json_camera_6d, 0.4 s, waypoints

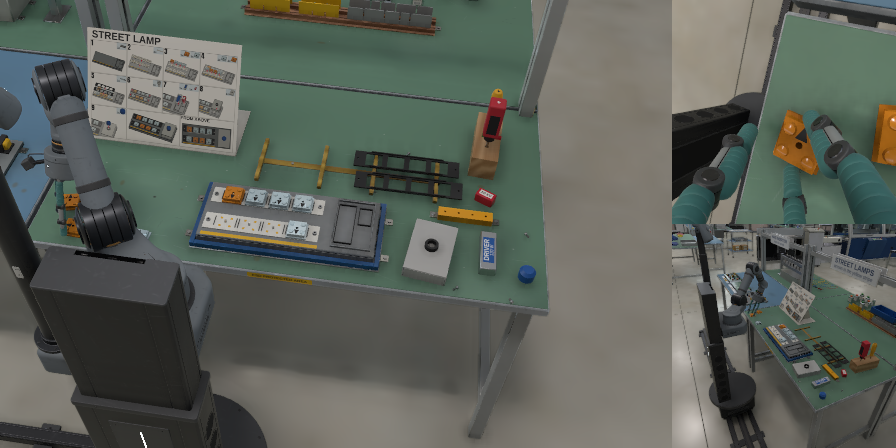R -659 1 1845, -11 89 44, -77 -35 53, 51. Base. Camera 1453, 3 -65 -76
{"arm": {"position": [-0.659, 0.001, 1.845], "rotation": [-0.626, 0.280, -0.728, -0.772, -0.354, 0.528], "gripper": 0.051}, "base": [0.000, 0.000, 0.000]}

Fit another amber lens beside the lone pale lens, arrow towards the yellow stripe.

{"arm": {"position": [-0.656, -0.020, 1.822], "rotation": [-0.626, 0.280, -0.728, -0.772, -0.354, 0.528], "gripper": 0.045}, "base": [0.000, 0.000, 0.000]}
